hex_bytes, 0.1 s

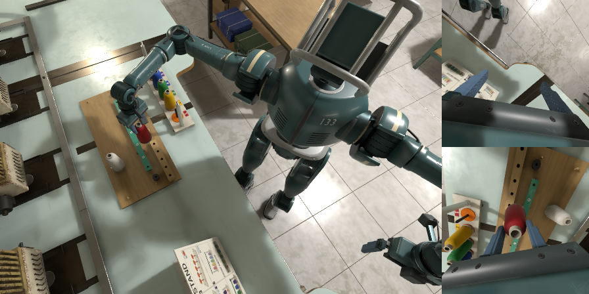R -308 865 534, -1 100 0, -54 -1 -84, 45. L 447 683 26, 0 100 0, 85 0 -53, 110. Base. Camera 1068, 2 89 46, 100 -3 0

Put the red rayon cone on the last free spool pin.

7E66CE7D38008008009D2800800800800800800000800800800
